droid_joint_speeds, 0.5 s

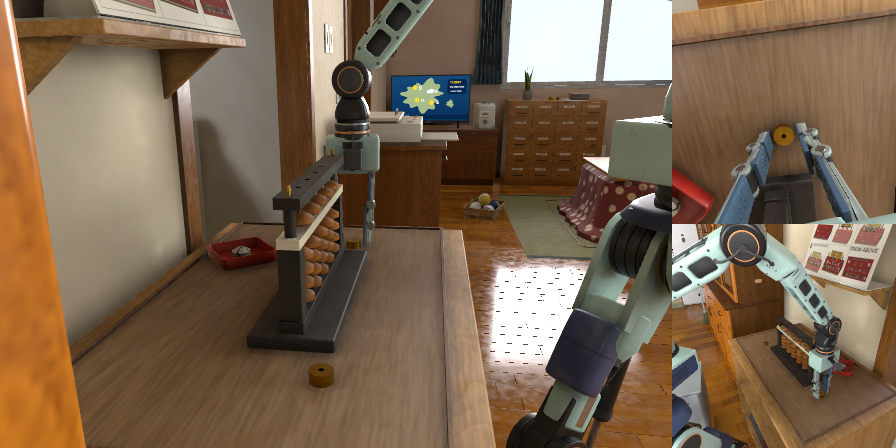R joints 78 58 23 90 -32 39 -95, 286 -480 38, 0 0 -100, -83 56 0, 37. Torso joints 371. Base. Camera 846 346 339, -51 -81 -27, -84 54 -2

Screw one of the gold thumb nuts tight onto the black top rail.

[0.00, 0.02, -0.01, -0.01, 0.00, -0.01, 0.00, 0.88, 0.000, 0.000, 0.000, 0.000]
